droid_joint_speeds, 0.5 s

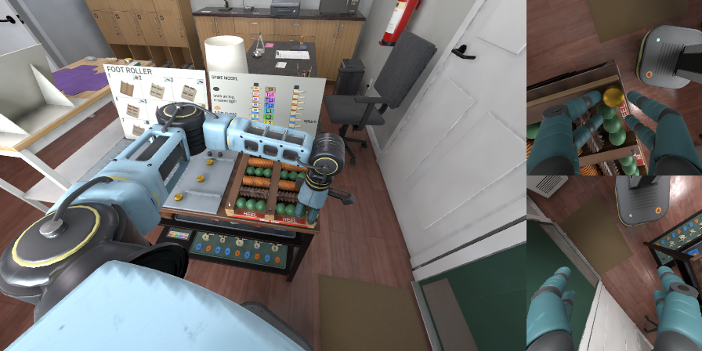R joints 122 84 -91 132 114 -110 -29, 316 -302 263, 0 0 -100, 16 99 0, 112, tips 19 -66 131, 19 66 131, -19 66 131, -19 -66 131. L joints 83 35 -91 109 -97 87 -100, 421 88 71, -1 0 -100, -99 -11 0, 33, tips 19 24 131, 19 -25 131, -19 -24 131, -19 23 131. Torso joints 611. Base. Head 33 49. Camera 118 42 549, 55 36 -75, 55 -84 0

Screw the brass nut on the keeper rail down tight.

[0.00, 0.00, 0.00, 0.00, 0.00, 0.00, 0.00, 0.00, 0.000, 0.000, 0.000, 0.000, 0.000, 0.000, 0.000, 0.000, 0.000, 0.000, 0.000, 0.000, -0.03, -0.06, 0.04, 0.06, -0.03, 0.03, 2.25, 0.70, 0.000, 0.000, 0.000, 0.000, 0.000, 0.000, 0.000, 0.000, 0.000, 0.000, 0.000, 0.000, -0.002, 0.000, 0.000, 0.000, 0.00, 0.00]
